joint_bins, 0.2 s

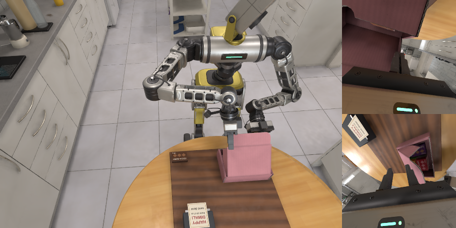R joints 91 31 -86 110 68 -81 -2, 480 -51 984, 44 14 -89, -89 15 -42, 34. L joints 10 33 -55 126 -42 -75 74, 440 138 878, 96 10 -28, -12 99 -3, 2. Torso joints 390. Base. Camera 901 -267 1702, -63 -3 -78, -1 100 -3

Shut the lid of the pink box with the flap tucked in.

133 101 126 104 144 114 108 80 128 128 128 128 128 128 128 9 128 128 128 128
